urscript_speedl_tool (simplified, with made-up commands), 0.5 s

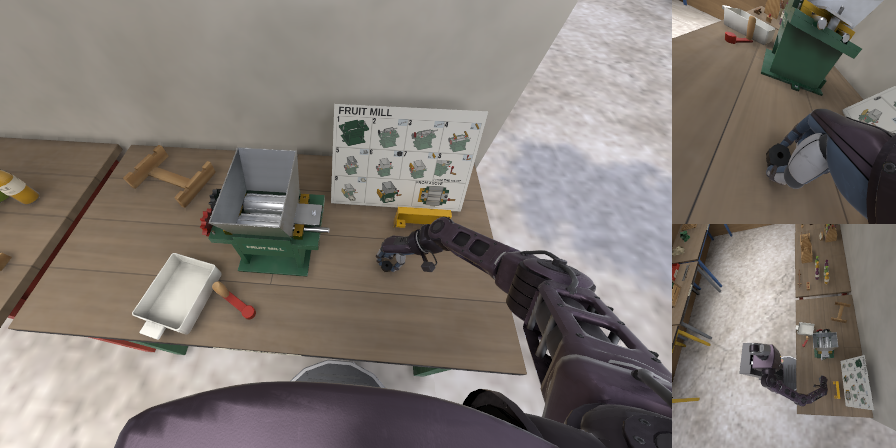R 141 730 319, -12 97 -23, -88 0 47, 15, tips 13 19 104, 12 56 105, 6 38 53, -8 34 48, -18 34 43. Base. Head 4 58. Camera 746, 0 85 53, 100 0 0

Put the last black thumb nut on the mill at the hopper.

speedl(in_tool([0.025, 0.000, -0.091, 0.00, 0.00, 0.00]), a=5)
rq_move(254)
set_thumb([0.000, 0.000, 0.000])
set_index([0.000, 0.000, 0.000])
set_middle([0.000, 0.000, 0.000])
set_ring([0.000, 0.000, 0.000])
set_little([-0.001, 0.002, 0.000])
set_base([0.000, 0.000, 0.000])
set_head([0.00, 0.00])
